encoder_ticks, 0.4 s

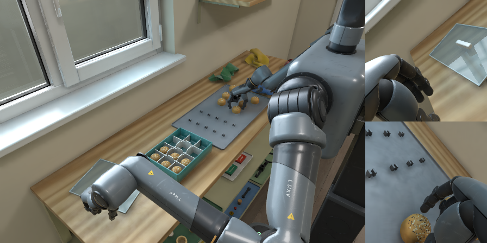R joints 27 87 -75 108 24 -12 55, 488 -348 36, 0 0 -100, 92 39 0, 31, tips 17 13 123, 26 79 125, 6 44 75, -13 40 66. L joints -29 48 29 118 60 -65 -5, 399 540 168, 0 0 -100, -100 0 0, 29, tips 17 -24 123, 26 -70 125, 6 -70 124, -13 -40 67. Torso joints 714. Base. Camera -57 740 801, 52 -62 -59, -77 -64 -1
2355,3032,1197,3277,2318,1913,2674,31,17,13,123,26,79,125,6,44,75,-13,40,66,1716,2596,2383,3385,2734,1314,1989,29,17,-24,123,26,-70,125,6,-70,124,-13,-40,67,714,0,0,2048

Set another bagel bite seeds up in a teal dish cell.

2344,3021,1206,3266,2308,1915,2677,28,17,17,123,26,76,125,6,44,74,-13,40,66,1716,2596,2383,3385,2734,1314,1989,29,17,-24,123,26,-70,124,6,-69,124,-13,-40,67,714,0,0,2048
